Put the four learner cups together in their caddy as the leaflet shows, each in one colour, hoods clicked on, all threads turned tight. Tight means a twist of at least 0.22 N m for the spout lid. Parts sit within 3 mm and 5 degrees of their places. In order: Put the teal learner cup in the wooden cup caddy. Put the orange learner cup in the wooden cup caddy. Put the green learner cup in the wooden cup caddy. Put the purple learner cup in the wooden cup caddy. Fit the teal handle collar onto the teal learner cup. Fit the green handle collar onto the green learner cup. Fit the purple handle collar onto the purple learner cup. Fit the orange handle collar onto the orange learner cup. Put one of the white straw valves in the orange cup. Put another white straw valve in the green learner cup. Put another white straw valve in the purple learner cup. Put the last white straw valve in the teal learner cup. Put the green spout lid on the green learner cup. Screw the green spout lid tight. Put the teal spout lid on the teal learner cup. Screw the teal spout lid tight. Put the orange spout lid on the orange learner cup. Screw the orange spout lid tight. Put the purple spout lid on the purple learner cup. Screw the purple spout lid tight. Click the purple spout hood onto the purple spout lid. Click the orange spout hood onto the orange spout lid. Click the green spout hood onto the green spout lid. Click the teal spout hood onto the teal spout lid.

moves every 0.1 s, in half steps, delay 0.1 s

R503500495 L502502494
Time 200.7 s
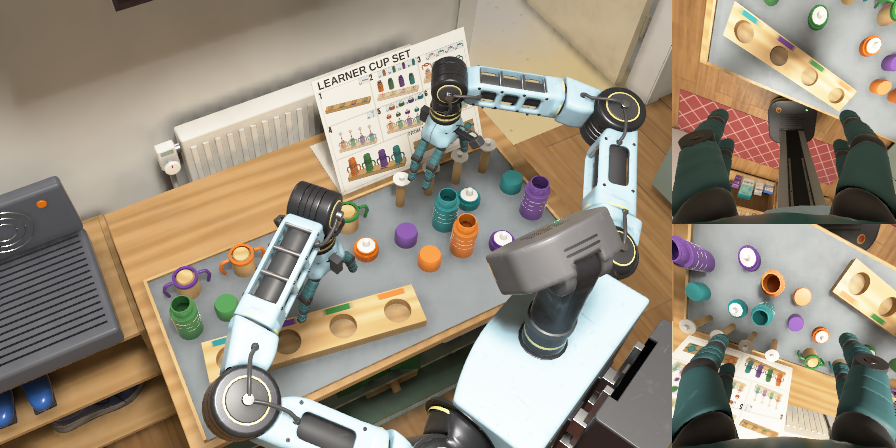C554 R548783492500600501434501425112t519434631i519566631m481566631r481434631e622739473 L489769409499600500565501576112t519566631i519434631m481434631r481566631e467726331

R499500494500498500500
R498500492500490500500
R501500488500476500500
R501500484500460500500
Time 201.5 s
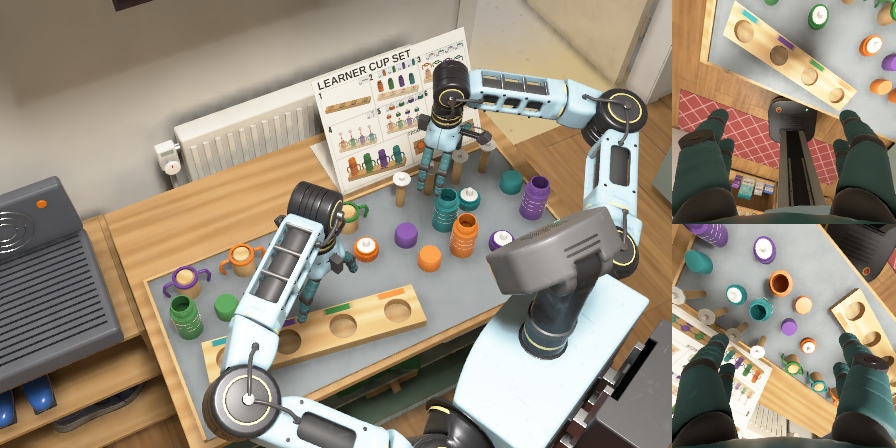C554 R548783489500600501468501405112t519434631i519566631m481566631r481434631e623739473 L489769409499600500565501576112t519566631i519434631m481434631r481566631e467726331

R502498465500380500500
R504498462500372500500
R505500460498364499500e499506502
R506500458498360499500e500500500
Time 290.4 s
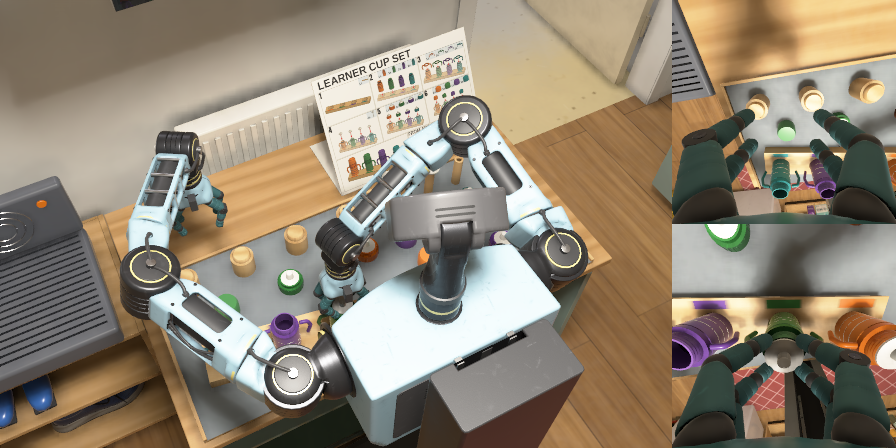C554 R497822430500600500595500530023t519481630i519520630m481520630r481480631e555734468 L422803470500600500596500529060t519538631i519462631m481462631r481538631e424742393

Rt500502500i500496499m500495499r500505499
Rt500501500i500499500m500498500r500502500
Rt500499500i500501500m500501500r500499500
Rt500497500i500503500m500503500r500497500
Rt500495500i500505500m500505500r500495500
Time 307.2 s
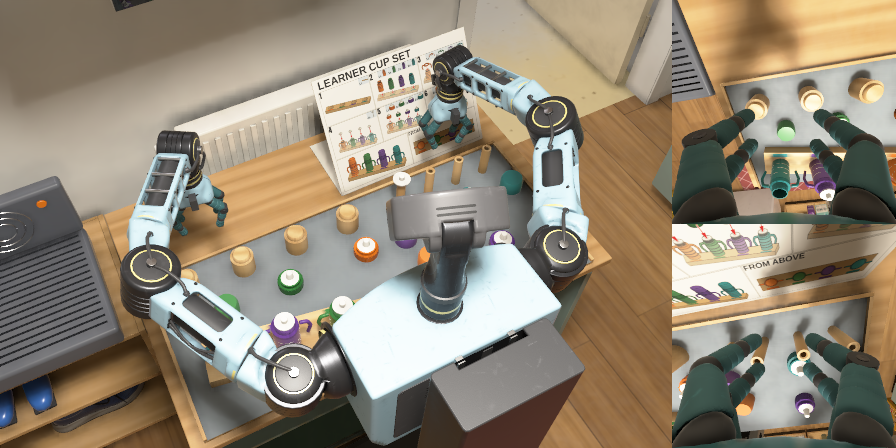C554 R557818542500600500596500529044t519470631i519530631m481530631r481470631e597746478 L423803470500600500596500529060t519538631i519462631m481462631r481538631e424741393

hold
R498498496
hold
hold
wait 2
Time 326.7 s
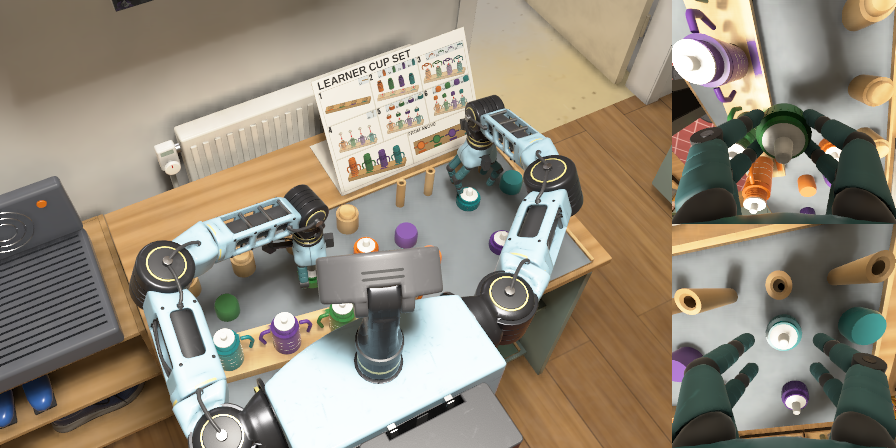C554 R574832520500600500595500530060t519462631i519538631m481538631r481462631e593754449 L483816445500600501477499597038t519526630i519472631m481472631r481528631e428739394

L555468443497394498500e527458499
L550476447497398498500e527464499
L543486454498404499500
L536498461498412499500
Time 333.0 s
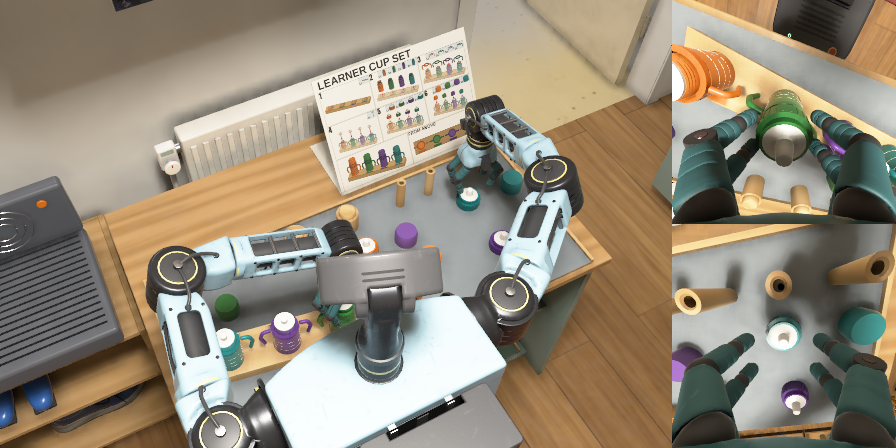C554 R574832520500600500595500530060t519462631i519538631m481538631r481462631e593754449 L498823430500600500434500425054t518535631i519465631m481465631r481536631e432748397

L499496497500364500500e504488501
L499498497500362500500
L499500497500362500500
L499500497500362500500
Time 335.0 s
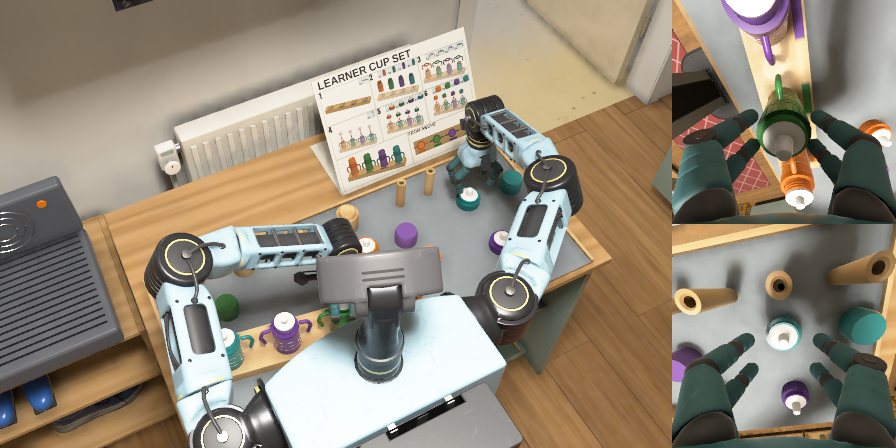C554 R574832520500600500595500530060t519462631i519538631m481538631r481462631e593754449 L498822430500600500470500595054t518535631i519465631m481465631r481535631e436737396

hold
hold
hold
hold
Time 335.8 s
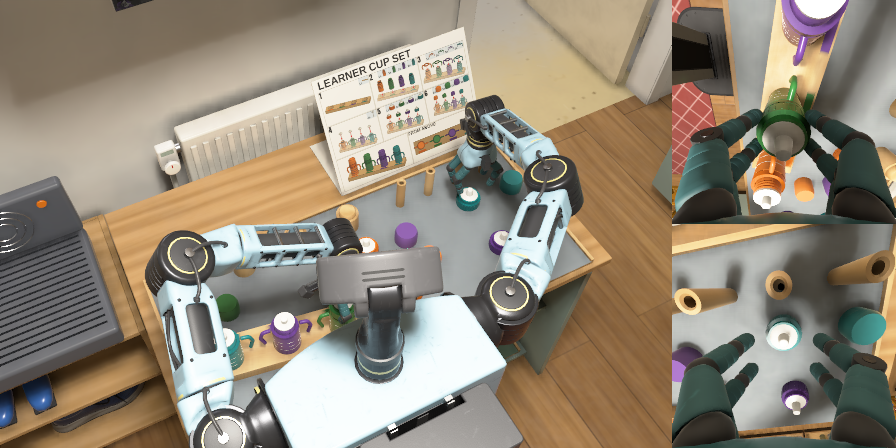C554 R574832520500600500595500530060t519462631i519538631m481538631r481462631e593754449 L498822430500600500451500587042t518529632i519471632m481470632r481529632e436736396

Lt500484495i500526491m500526491r500475491
Lt500473488i500540480m500541480r500461480
L499502497500526500500t500471488i500543478m500543478r500458478
L499506497500572500500m500543478
L499508497500616500500t499473489r500460479
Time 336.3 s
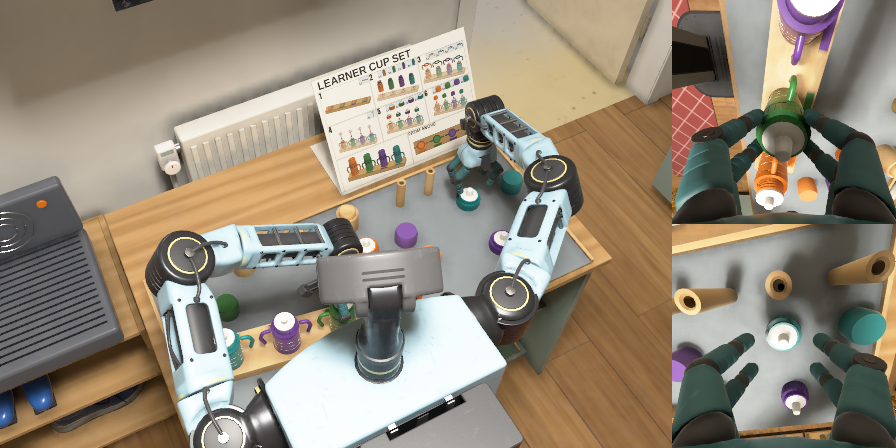C554 R574832520500600500595500530060t519462631i519538631m481538631r481462631e593754449 L498822430500600500465500593038t520527630i519473631m481472631r481527631e435737396

L499508497500640500500m500542478
L499508497500648500500
L499508497502648501500
L499508497502648501500
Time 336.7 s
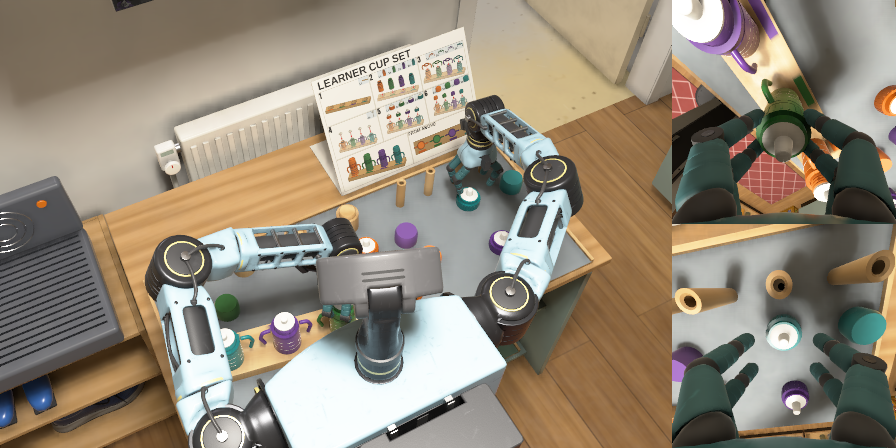C554 R574832519500600500595500530060t519462631i519538631m481538631r481462631e593754449 L498823430500600500546500589038t520527630i519473631m481472631r481527631e434741397

L499508497502650501500
L499508497500650500500e499514502
L499508497501650498500e497512501
L499506497501650498500
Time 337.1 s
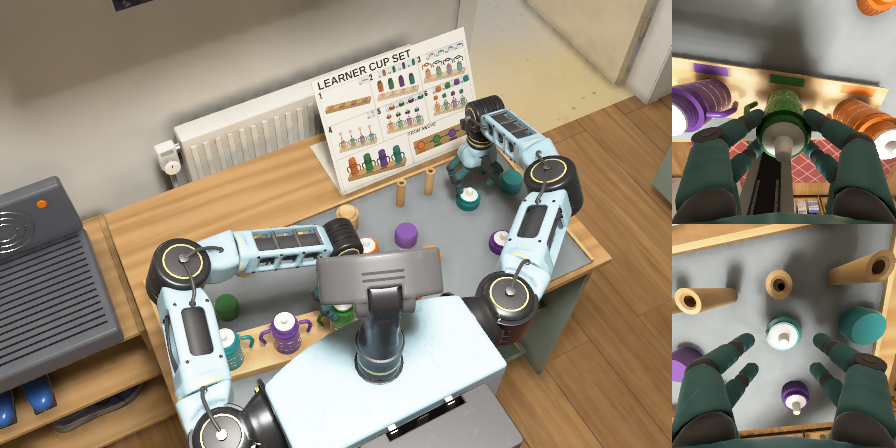C554 R574832519500600500595500530060t519462631i519538631m481538631r481462631e593754449 L498823430500600500598500521038t520527630i519473631m481472631r481527631e434743397

L499506497501650498500
L499508497501650498500
L499512497501648498500
L499514497500648500500
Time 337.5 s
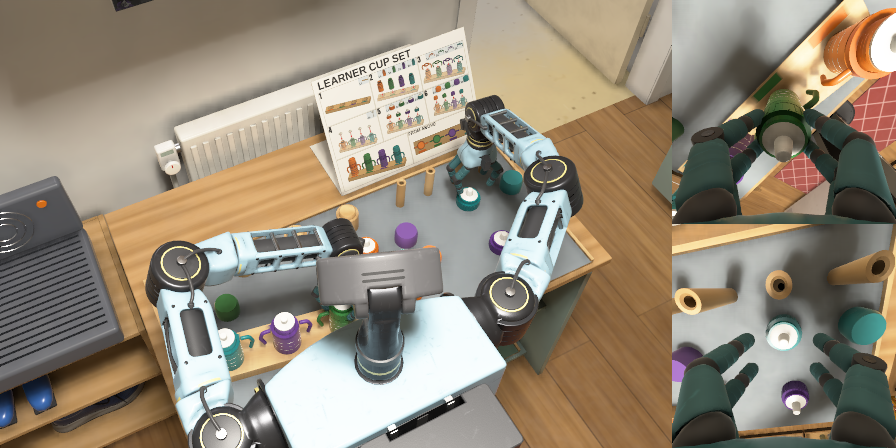C554 R574832519500600500595500530060t519462631i519538631m481538631r481462631e593754449 L498823430500600500578500438038t520527630i519473631m481472631r481527631e433745397

L499518497500650500500
L499520497498650499500
L499520497498650499500
L499518497498650499500e503512502
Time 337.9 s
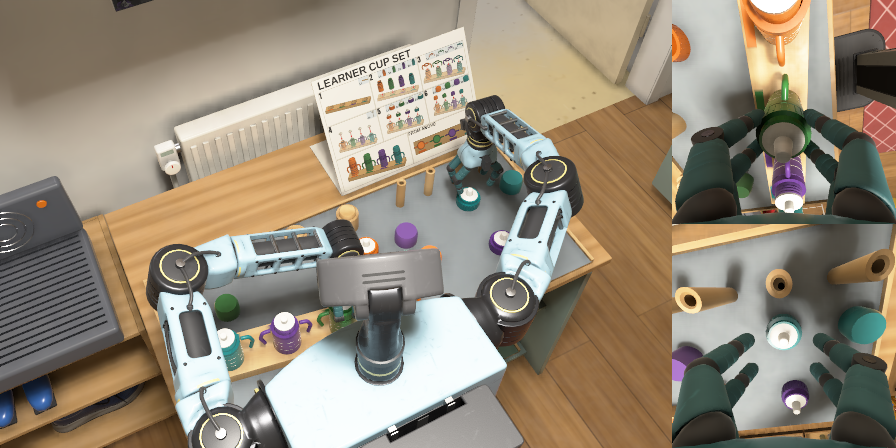C554 R574832519500600500595500530060t519462631i519538631m481538631r481462631e593754449 L498823430500600501502501400037t520527630i519473631m481472631r481527631e432747397

Re497496501 L499518497498650499500
L499518497498636499500
L499518497498610499500
L499518497500576500500
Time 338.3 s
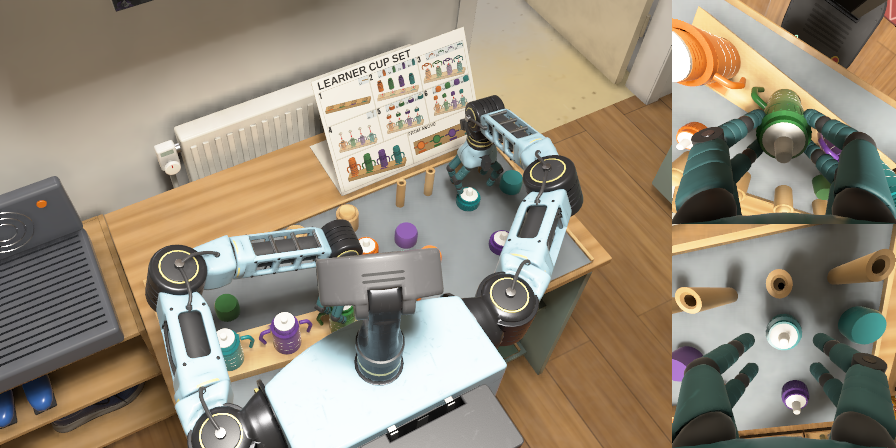C554 R574832519500600500595500530060t519462631i519538631m481538631r481462631e593753449 L498823430500600500430501429037t520527630i519473631m481472631r481527630e432747397

L501518496500544500500
L501512496
L501502496
R498510499 L499498497497494501500
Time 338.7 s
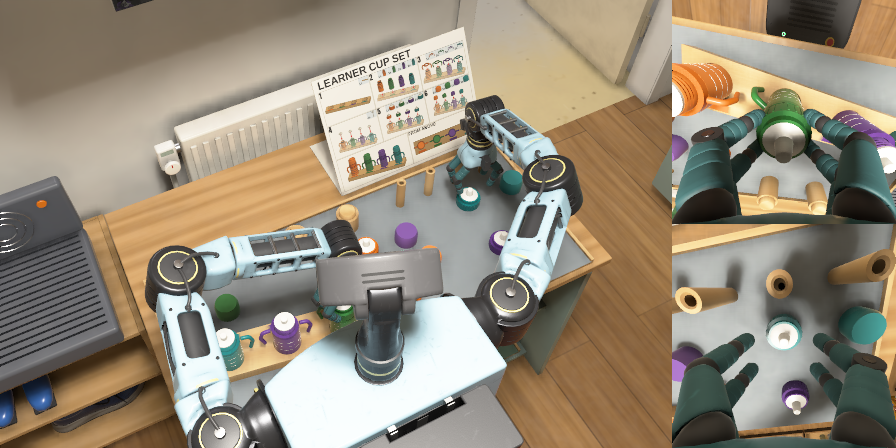C554 R574832519500600500595500530060t519462631i519538631m481538631r481462631e593753449 L498823430500600501419501442037t520527630i519473631m481472631r481527630e432747397

R499526497 L499498497498474499500
R499548494 L501498496500456500500
R499566494 L501500496500446500500
R498572496 L499500497500442500500
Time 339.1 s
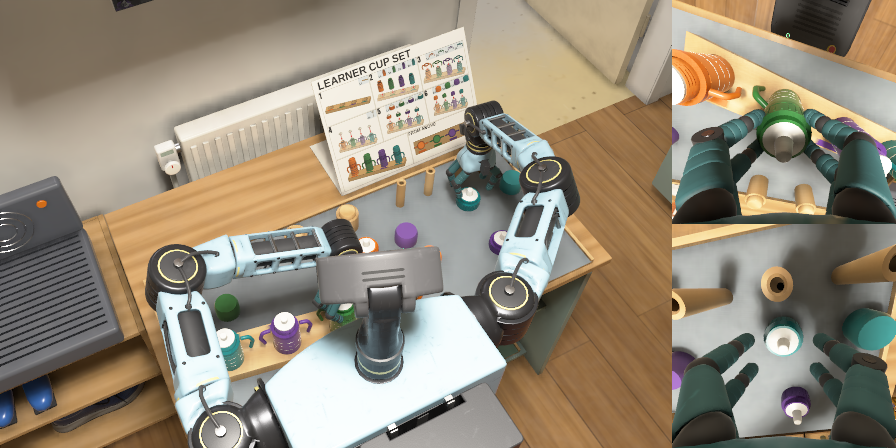C554 R574837519500600500595500530060t519462631i519538631m481538631r481462631e592755449 L498823430500600500429500430037t520527630i519473631m481472631r481527631e432747397

R499564497 L498500499500440500500
R499544497 L499500497500450500500
L499500497
hold
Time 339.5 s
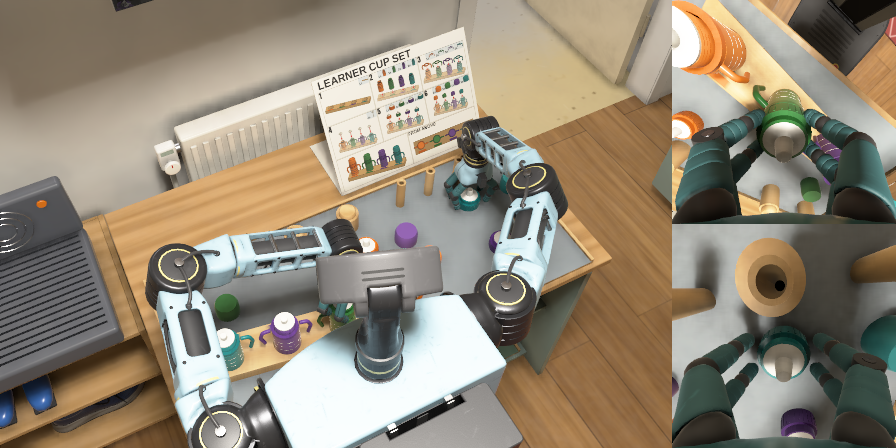C554 R574848520500600500595500530060t519462631i519538631m481538631r481462631e587761451 L498823430500600500456500410037t520527630i519473631m481472631r481527631e432746397

hold
hold
Rt500506500i500494500m500494500r500506500 Lt499479493i500532487m500533487r500468487
Rt500512500i500488500m500488500r500512500 Lt500493498i500512497m500512497r500488497
Rt500512500i500488500m500488500r500512500 Lt500501500i500499500m500499500r500501500
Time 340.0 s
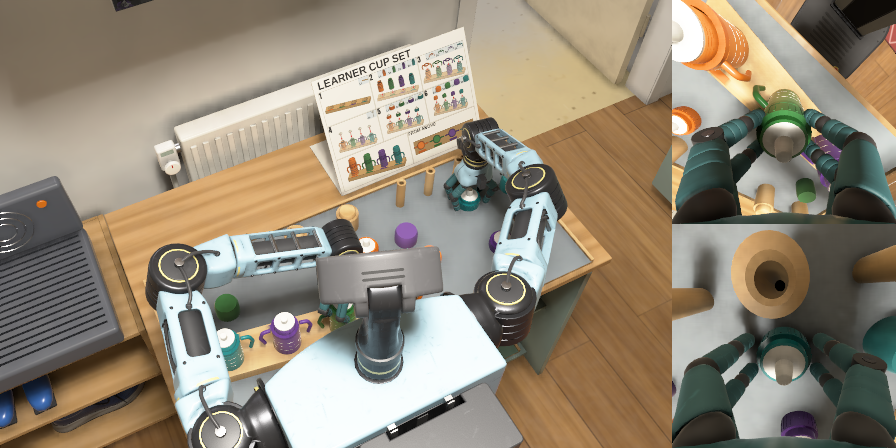C554 R574848519500600500595500530055t519465631i519536631m481535631r481465631e587761451 L498823430500600500457500410038t520527630i519473631m481472631r481527631e432746397

Rt500512500i500488500m500488500r500512500 Lt500503500i500497500m500497500r500503500
Rt500504499i500493499m500493499r500507499 Lt500504500i500496500m500495500r500504500
Rt500512496i500480494m500480494r500520494 Lt499509500i500490500m500491500r500509500
Rt499521492i500467487m500467487r500533487 Lt499509501i500489500r500510500
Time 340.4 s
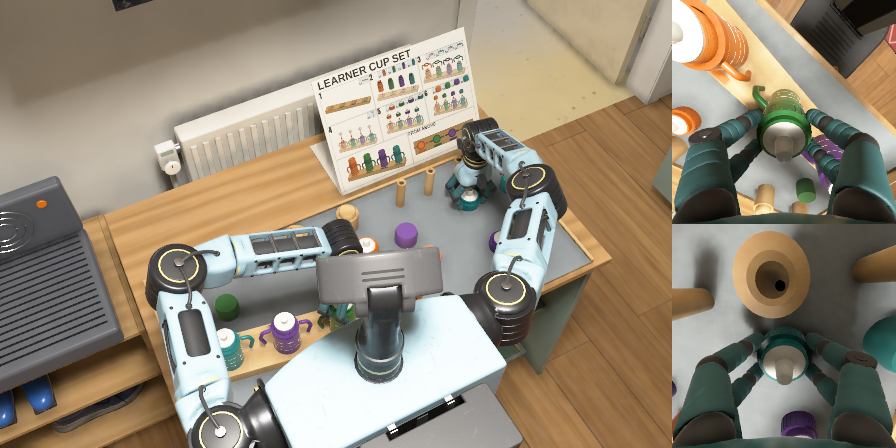C554 R574848519500600500595500530042t519472632i519530632m481529632r481471632e587761451 L498823430500600500457500410046t520531630i519469631m481468631r481531631e432746397

Rt499523491i500465485m500465485r500535485 Lt499506501i500493500m500495500r500507500
Rt499521492 Lt499501501i500498500r500502500
hold
R499496497 L499496497
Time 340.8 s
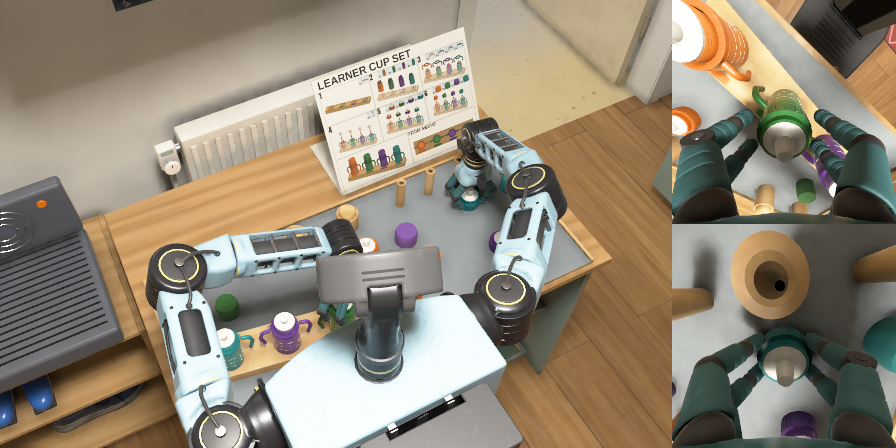C554 R574848520500600500595500530039t519474630i519528631m481528631r481473631e587761451 L498823430500600500457500410061t519539631i519461631m481462631r481539631e432746397

R498480496502498501500 L499480497
R494460494502494501500 L495462497500498500500
R480438479500484500500 L478438500500488500500
R461426464500474500500 L455426503500474500500
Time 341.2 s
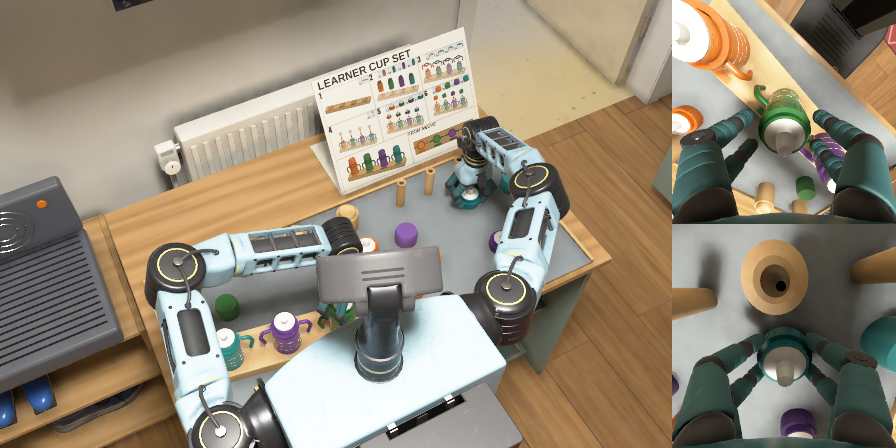C554 R573845519500600501595500532039t519474630i519528631m481528631r481473631e591758450 L497819430500600500458500409060t518538631i519461631m481462631r481538631e431744396

R436428445500466500500 L421430510500458500500
R417434430500462500500e531460482 L393446515500444500500
R404448421498458499500e521466487 L375464518500432500500
R399458418497454501500e509476494 L367476519500424500500
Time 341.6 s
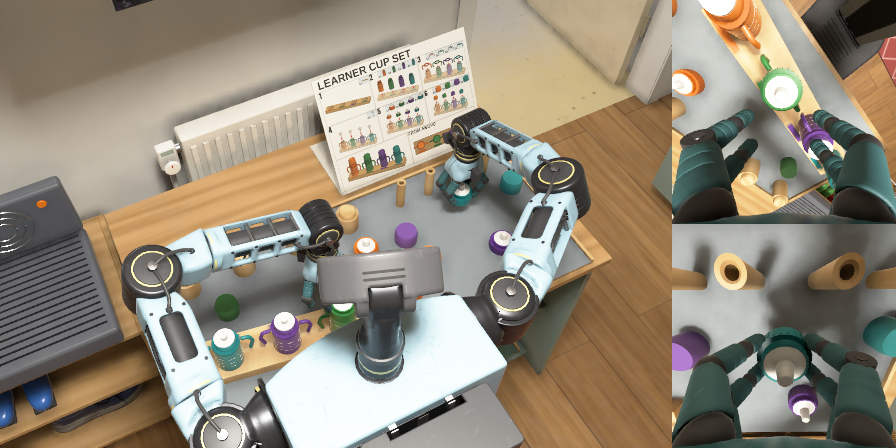C554 R565834512500600501588499548039t519474630i519528631m481528631r481473631e597752447 L486809432500600500477500403060t518538631i519461631m481462631r481538631e423740391

R396466414497450501500e501484498 L362486519499416502500
R396470414497446501500e489484505 L362490519499412502500
R395472413497444501500e482484509 L362492519499406502500
R395474413497440501500e475482512 L361494520500404500500
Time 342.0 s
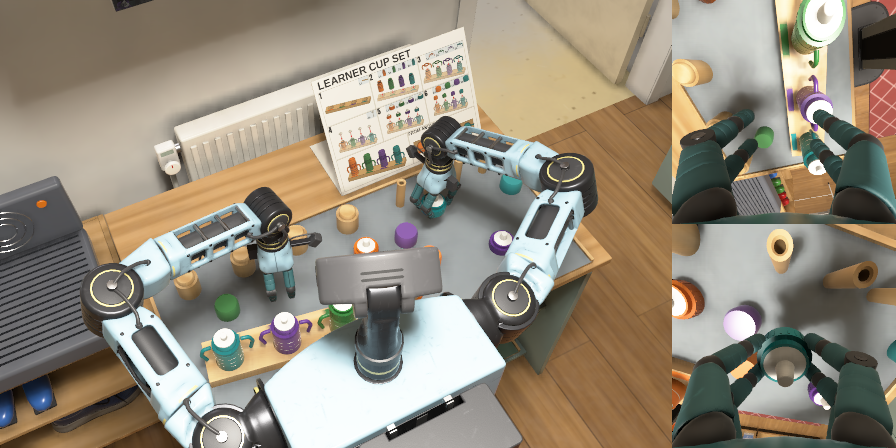C554 R547828498500600501571499570039t519474630i519528631m481528631r481473631e598748446 L463806436501600500525500403060t518538631i519461631m481462631r481538631e410738381

R393474412499438502500 L361494520499402502500
R395476413499438502500 L361494520499402502500
R395474413500436500500 L362494519499404502500e478498468
R395474413498434499500 L362494519501406503500
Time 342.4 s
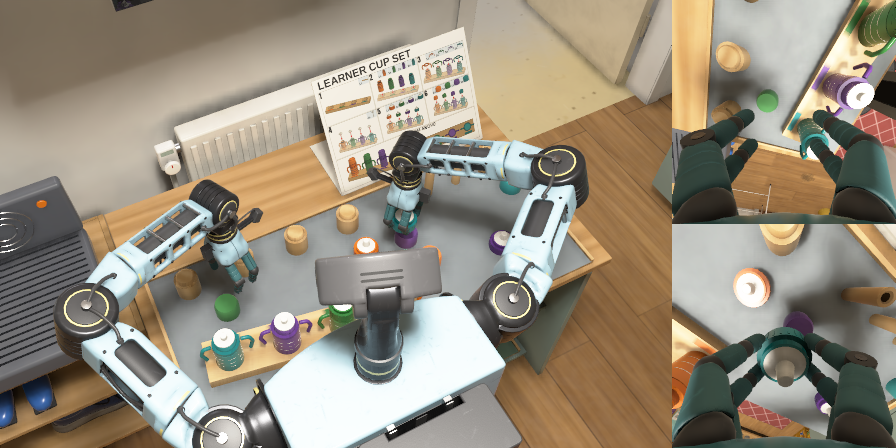C554 R529824484500600501542499591039t519474630i519528631m481528631r481473631e594746448 L440805439501600499574499433060t518538631i519461631m481462631r481538631e403738373

R393474412498432499500 L364494520501408503500
R393474412497432501500 L367494519501412503500
R395474413499432502500e417480519 L381494517501418503500
R396474414499432502500 L397496513501426503500
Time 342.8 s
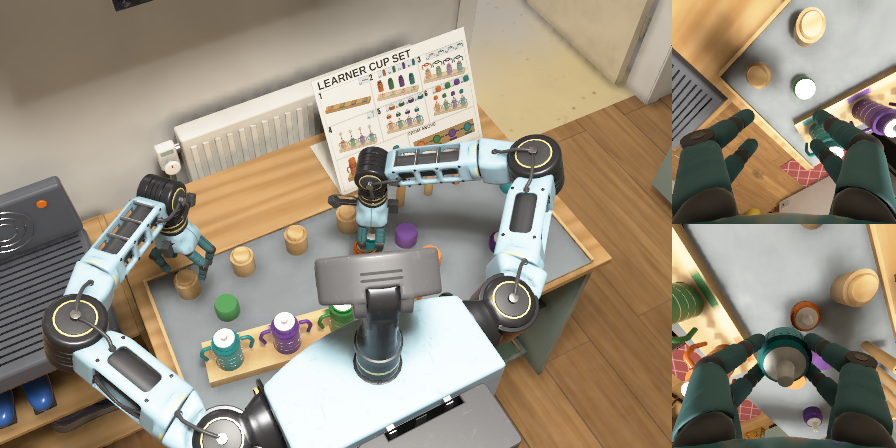C554 R511819469501600501504499600039t519474630i519528631m481528631r481473631e582743452 L416804443501600499598499482060t518538631i519461631m481462631r481538631e401739369

R396474414499432502500 L423496511501436503500
R396474414497434501500 L444496508502446501500
R396476414497434501500 L471496504502464501500
R396474414499434502500 L487498501
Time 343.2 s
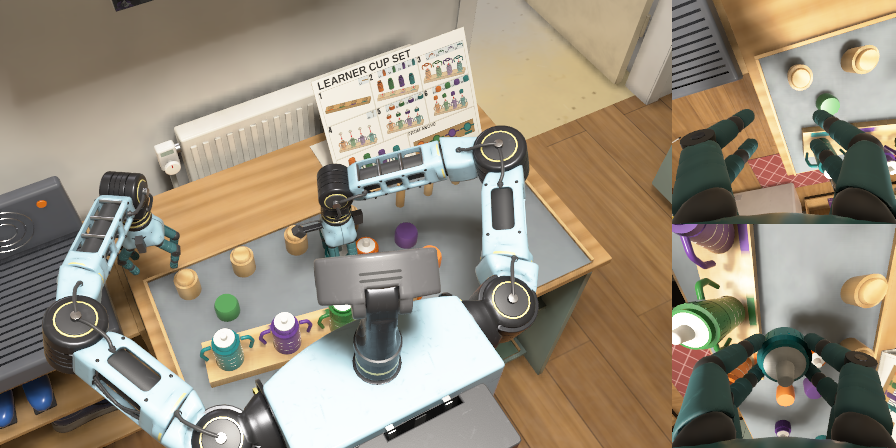C554 R493815455500600501464499593039t519474630i519528631m481528631r481473631e567740454 L401803445501600499597499522060t518538631i519461631m481462631r481538631e400740369

R396474414499436502500t500520494e391492487
R396474414499438502500
R396474414499438502500
R398476415499440502500
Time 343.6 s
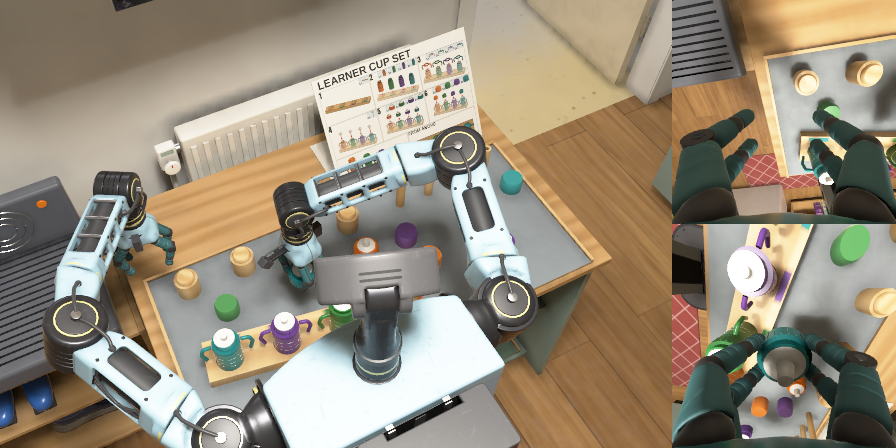C554 R473810439501600500428500570038t519474630i519528631m481528631r481473631e543739451 L399803446501600500595499530060t518538631i519461631m481462631r481538631e400740369

R398476415501442503500
R398478415501446503500
R398486415501448503500
R401494417499452502500
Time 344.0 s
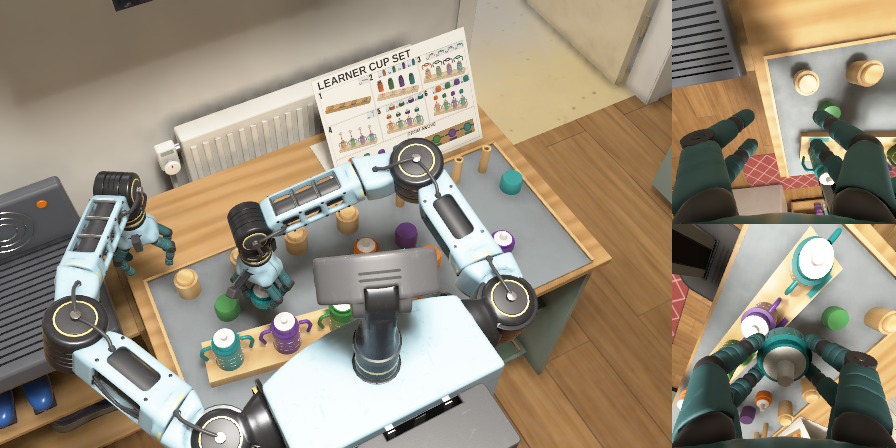C554 R457807426501600500411501545038t519474630i519528631m481528631r481473631e530739446 L399803446501600500595499530060t518538631i519461631m481462631r481538631e400740369

R413508428499456502500
R431520442501458503500
R455530463501462503500
R476532479501468503500
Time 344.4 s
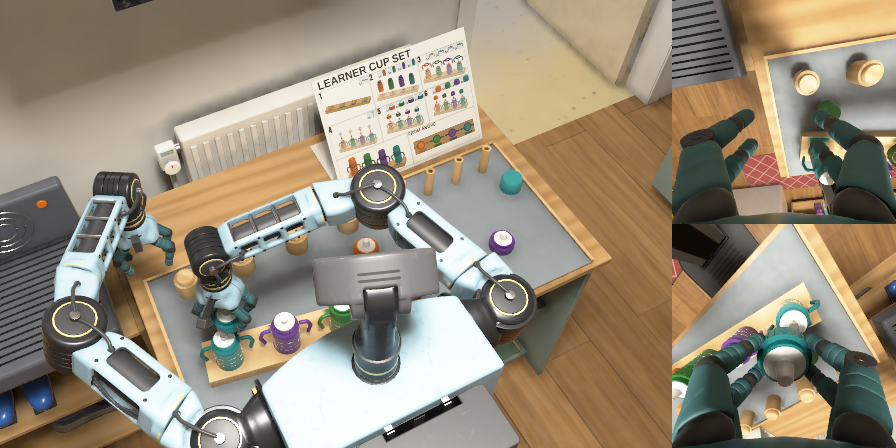C554 R441808413501600500402501519038t519474630i519528631m481528631r481473631e514743435 L399803446501600500595499530060t518538631i519461631m481462631r481538631e400740369

R491524492501478503500
hold
hold
R503500499
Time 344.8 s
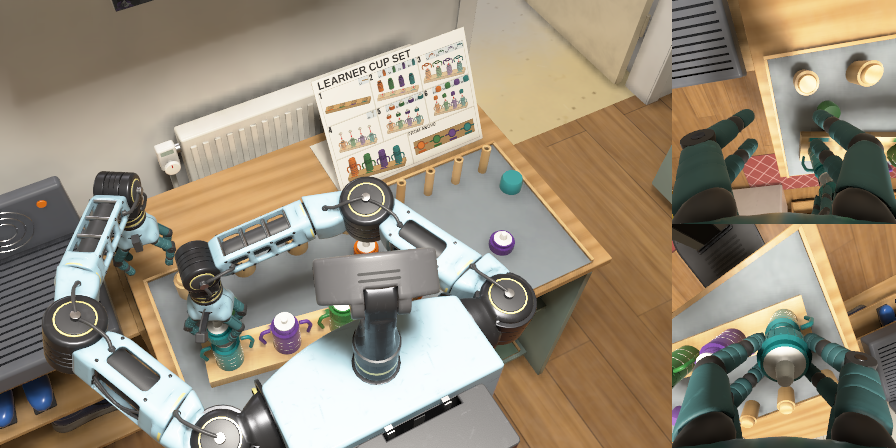C554 R438812411500600500400500503038t519474630i519528631m481528631r481473631e511746432 L399803446501600500595499530060t518538631i519461631m481462631r481538631e401740369

hold
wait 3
R506500502 L504498501
hold
L506498499
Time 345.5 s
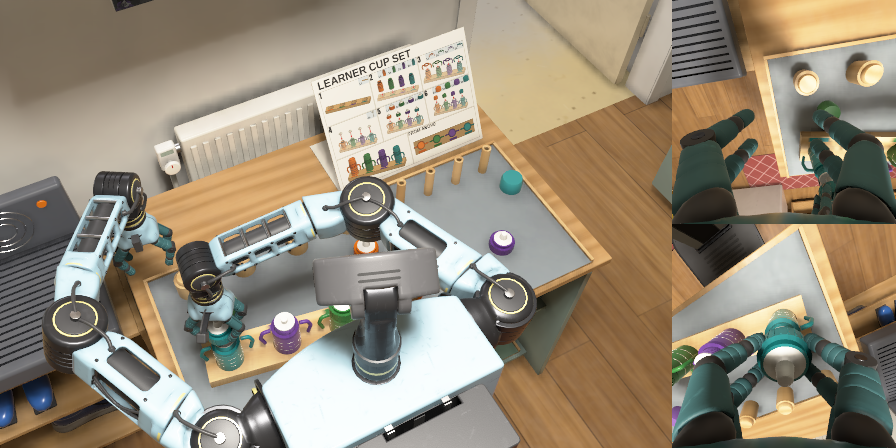C554 R438812411500600500400500503038t519474630i519528631m481528631r481473631e511746432 L399803446501600500595499530060t518538631i519461631m481462631r481538631e401740370

L506498499
hold
hold
R504514498
R504530498
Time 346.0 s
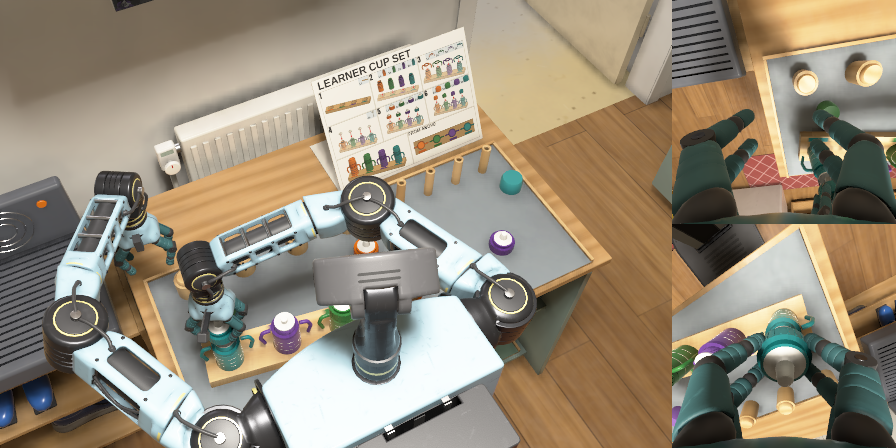C554 R438812411500600500400500503038t519474630i519528631m481528631r481473631e511746432 L399803446501600500595499530060t518538631i519461631m481462631r481538631e401740370

R504540498
R503540499
R503536499
R503530499500508500500
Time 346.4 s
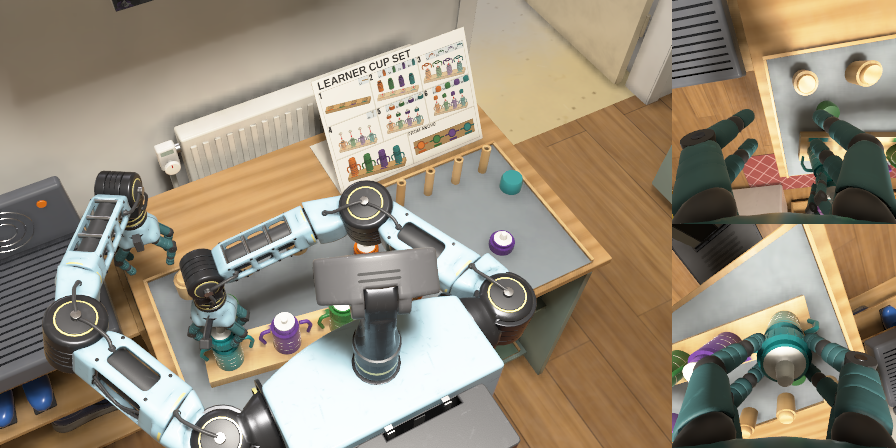C554 R438819411500600500400500503038t519474630i519528631m481528631r481473631e511749432 L399803446501600500595499530060t518538631i519461631m481462631r481538631e401740370

R503520499500548500500
R503510499500594500500t499519494i500466485m500465484e494496494
R503506499500628500500
R503506499500640500500
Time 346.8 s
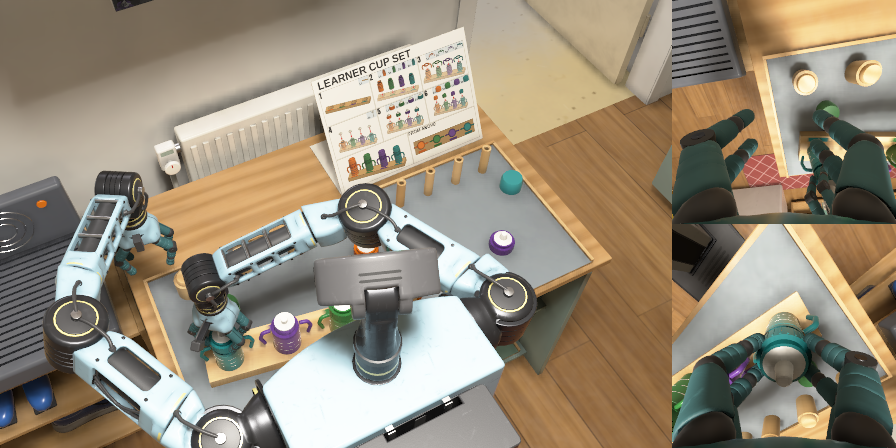C554 R438822411500600500406500535038t519473630i519528631m481527631r481472631e510750431 L400803446501600500595499530060t518538631i519461631m481462631r481538631e401740370

R503506499499644502500m500467485
R503506499499646502500
R504506501499646502500
R503506499500646500500
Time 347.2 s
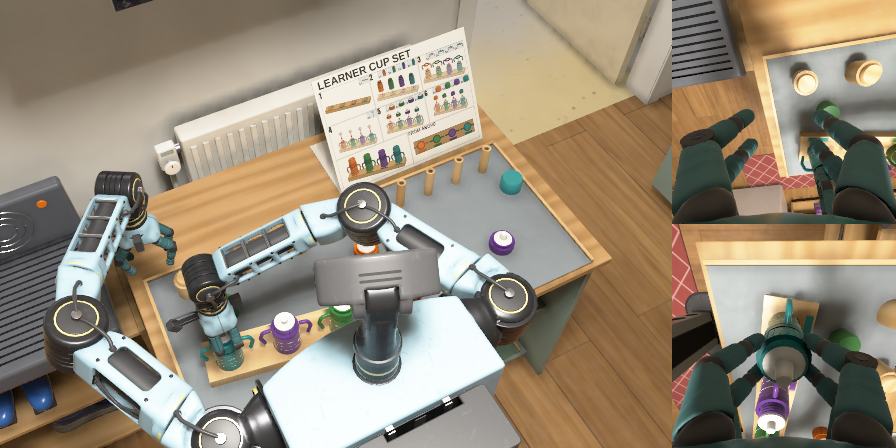C554 R438822411500600500465500594038t519473630i519528631m481527630r481472631e510748431 L400803446501600500595499530060t518538631i519461631m481462631r481538631e401740370

R503506499500646500500
R503506499500646500500
R503506499499646502500
R503506499499646502500e499484494
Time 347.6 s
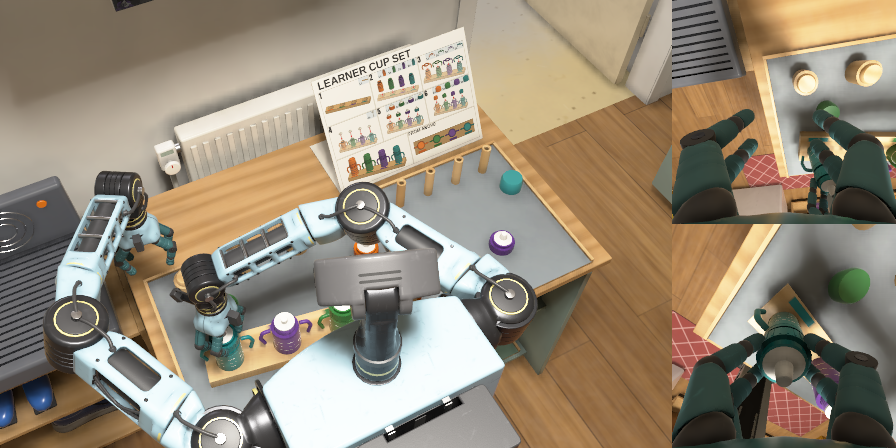C554 R438822411500600500557500582038t519473630i519528631m481527630r481472631e509747430 L400803446501600500595499530060t518538631i519461631m481462631r481538631e401740370

R503506499502646501500
R503506499502646501500
R503506499500646500500
R503506499500646500500e500506500
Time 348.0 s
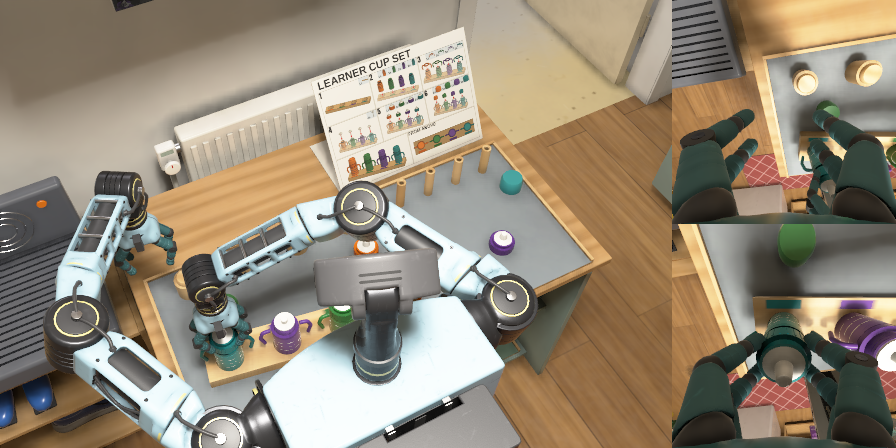C554 R438822411500600500599500510038t519473630i519528630m481527630r481472631e509743429 L399803446501600500595499530060t518538631i519461631m481462631r481538631e401740370

R503506499500646500500
R503506499500646500500
R503506499500646500500e497510501
R503506499500646500500
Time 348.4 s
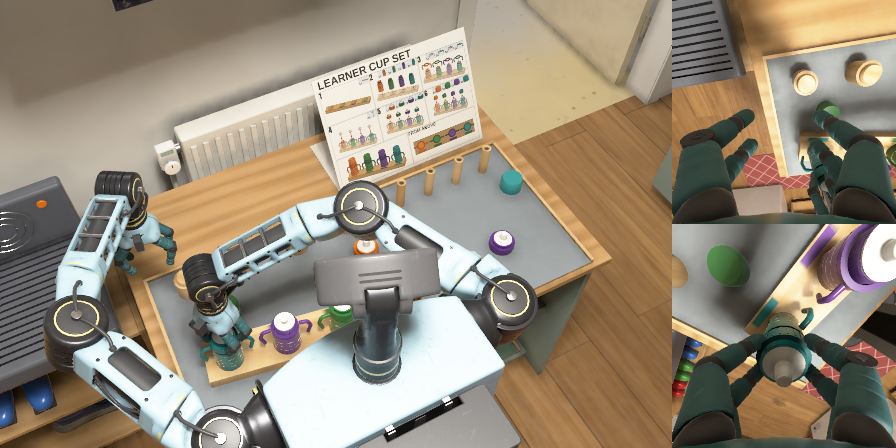C554 R438822411500600500573500431038t519473630i519528630m481527630r481472631e509743429 L400803446501600500595499530060t518538631i519461631m481462631r481538631e401740370

R503506499500646500500
R504506501500646500500e500502500
R503506499501646498500e498510499
R503506499501646498500
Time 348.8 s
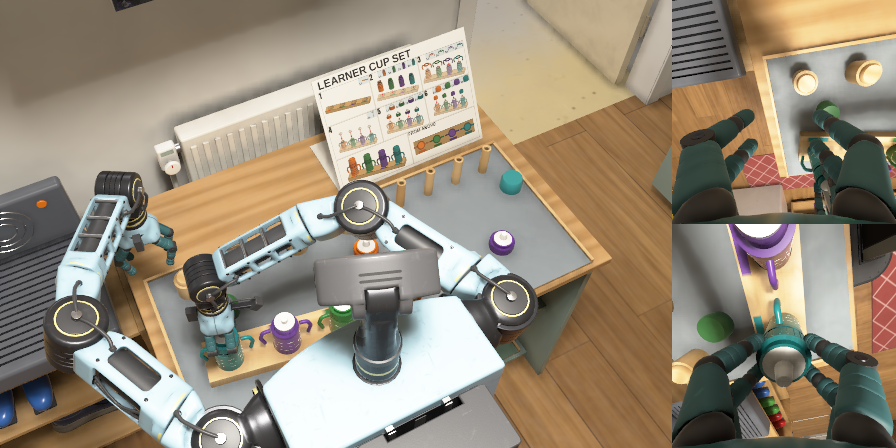C554 R438822411499600500496500400038t519473630i519528630m481527630r481472631e509743429 L399803446501600500595499530060t518538631i519461631m481462631r481538631e401740370

R503506499500646500500
R504506501500638500500
R503506499500598500500
hold
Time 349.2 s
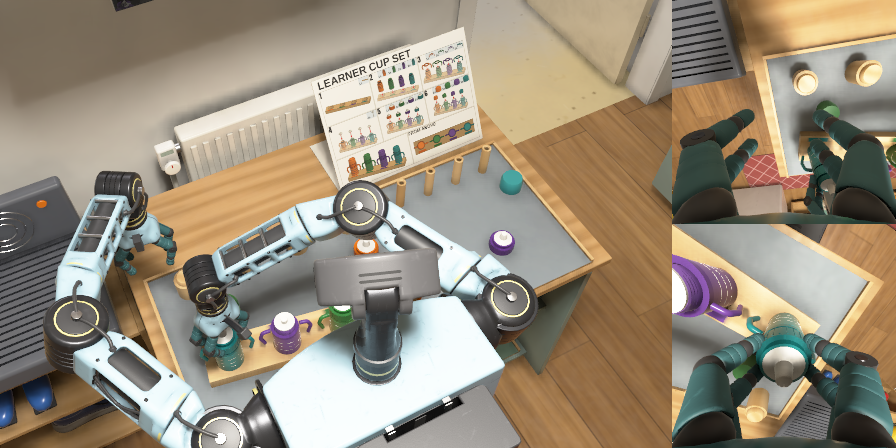C554 R438823411499600500426500432038t519473630i519528630m481527630r481472631e509742428 L399803446501600500595499530060t518538631i519461631m481462631r481538631e401740370

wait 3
Rt499515496i500474491m500474491r500527490
Rt500505499i500491498m500491498r500509498
Rt500499500i500501500m500501500r500499500
Rt500497500i500503500m500503500r500497500
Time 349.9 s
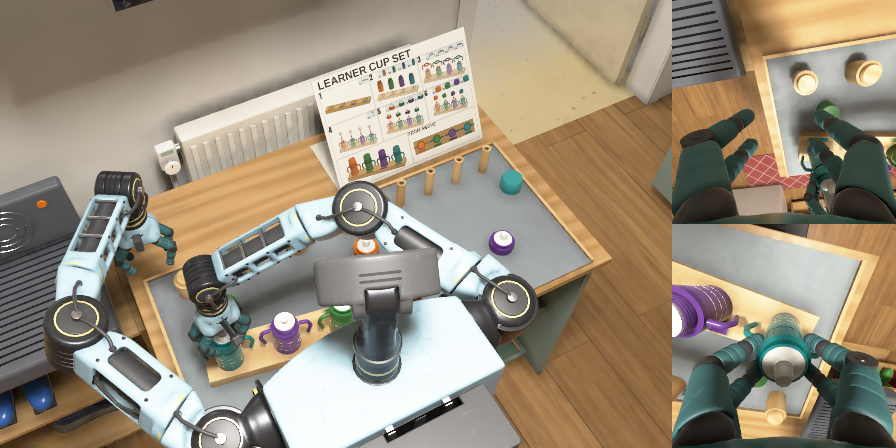C554 R438823411500600500422500438041t519472631i519529630m481528630r481471631e508742428 L400803446501600500595499530060t518538631i519461631m481462631r481538631e401740370

Rt500495500i500505500m500505500r500495500
Rt500494500i500506500m500506500r500494500
Rt499494500m500506500r500496500
Rt499497501i500503501m500503501
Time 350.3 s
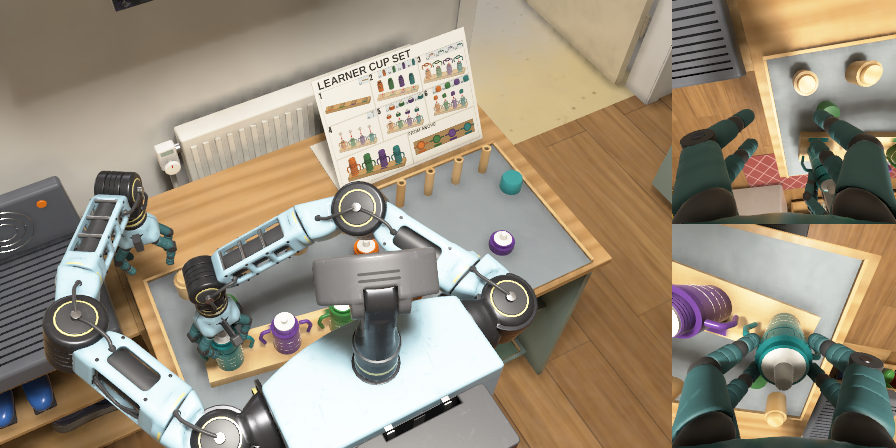C554 R438824411500600500422500438051t519467631i519534630m481533630r481466631e508742428 L399803446501600500595499530060t518538631i519461631m481462631r481538631e401740370

R503498499500494500500
R503494499500456500500
R503490499500412500500
R503490499500380500500
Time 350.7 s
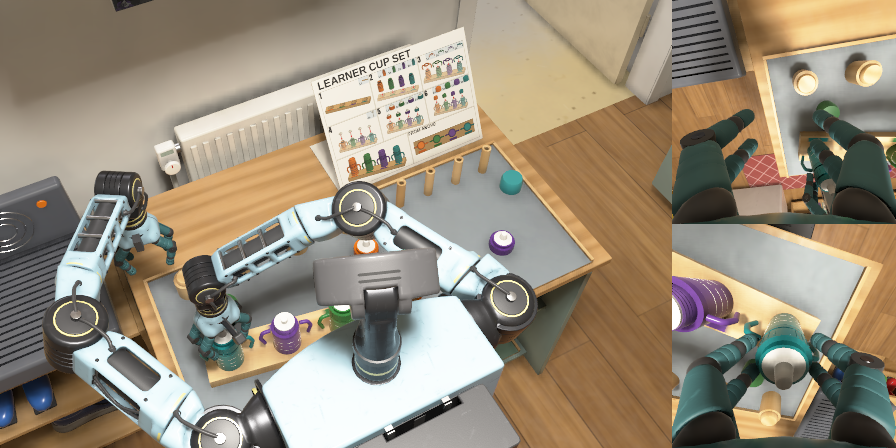C554 R438823411500600500437500423055t518465631i519536631m481535631r481465631e509743428 L399803446501600500595499530060t518538631i519461631m481462631r481538631e401740370

R503494499500368500500
R503498499500366500500
R503500499500364500500
R503500499500364500500
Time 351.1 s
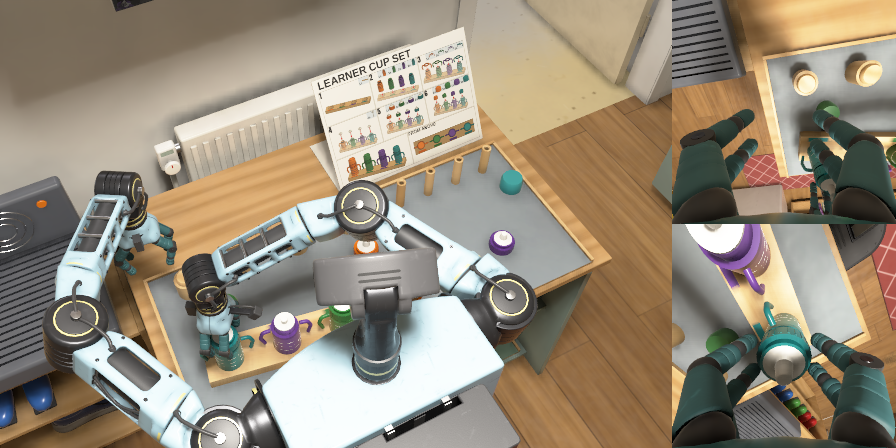C554 R438822411500600500511500401055t518465631i519536631m481535631r481465631e509745430 L399803446501600500595499530060t518538631i519461631m481462631r481538631e401740370

R503500499500364500500
R504500498500364500500
R503498499500364500500
R503498499500364500500
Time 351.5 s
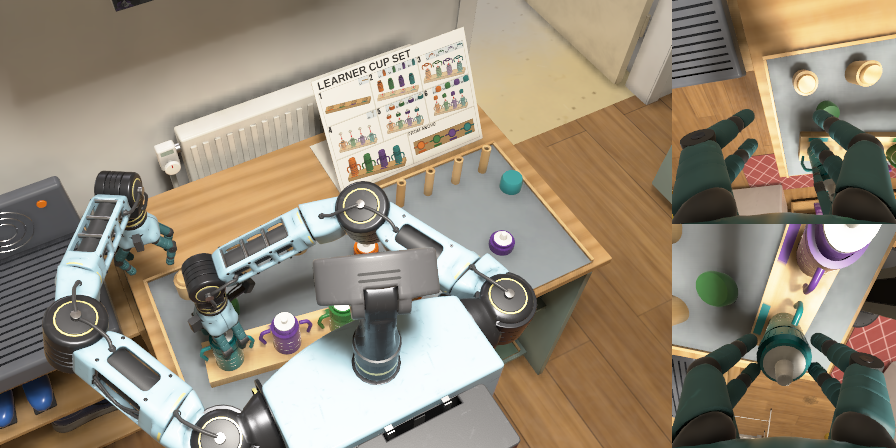C554 R438822411500600500573500432055t518465631i519536631m481535631r481465631e509747430 L399803446501600500595499530060t518538631i519461631m481462631r481538631e401740370

R503498499502364501500
R503498499501364503500
R504500498500364500500
R503500499500366500500
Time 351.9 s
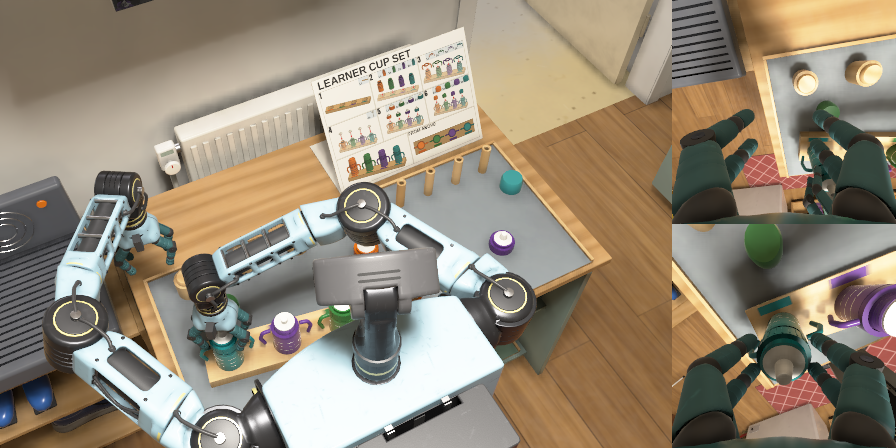C554 R438822411500600500600500506055t518465631i519536631m481535631r481465631e510749431 L399803446501600500595499530060t518538631i519461631m481462631r481538631e401740370

R503500499500366500500
R503498499500364500500
R503498499500364500500
R503498499500364500500
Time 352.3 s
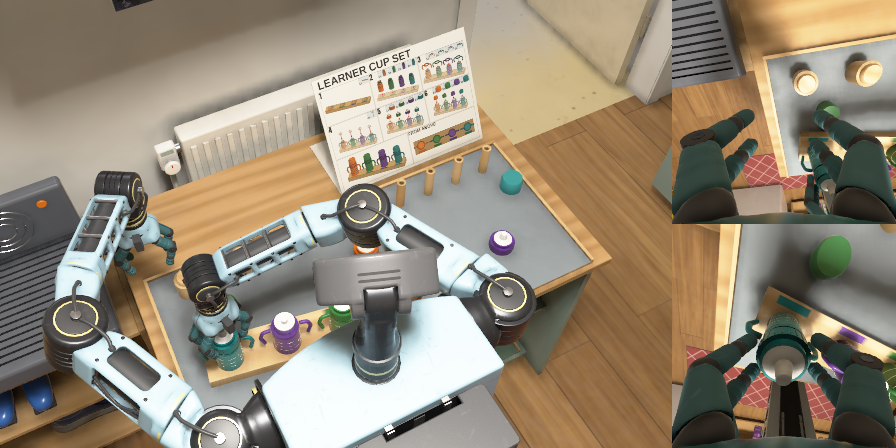C554 R438822411500600500557500582055t518465631i519536631m481535631r481465631e510751431 L399803446501600500595499530060t518538631i519461631m481462631r481538631e401740370

R503500499500364500500
R503500499500364500500
R503500499500372500500
R503498499500410500500
